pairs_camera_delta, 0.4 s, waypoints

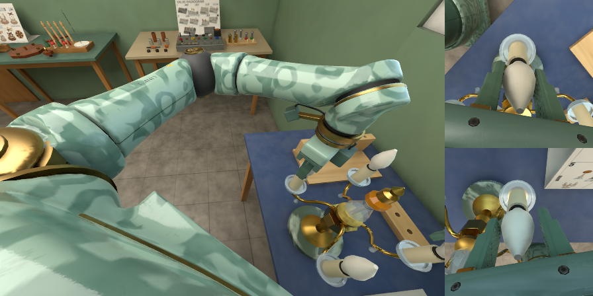R 420 187 292, -1 61 79, 31 75 -58, 45. L 206 51 399, 1 61 79, 78 -50 38, 33. Base. Head 34 52. Camera 626, 0 -61 -79

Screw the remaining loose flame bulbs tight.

R: position x=+0 y=+0 z=+0 rotation rx=-0.1 ry=-0.1 rz=+0.0 grip=-22 | L: position x=+1 y=+1 z=+0 rotation rx=-0.1 ry=+0.0 rz=+0.0 grip=-33 | base forward=+0 left=+0 turn_left=+0.0
